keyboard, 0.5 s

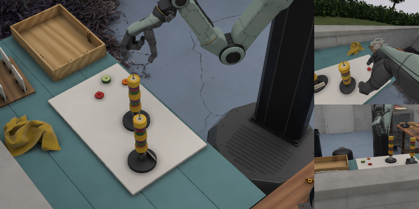R -86 1268 1371, -7 91 -42, -99 0 17, 45, tips 18 12 146, 20 100 148, 8 52 87, -13 49 78. Camera 2275, -1 74 67, 100 1 0

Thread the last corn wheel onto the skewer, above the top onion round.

> d7 r16 w38 z2 thumb 0 -1 1 index 0 3 1 middle 0 0 1
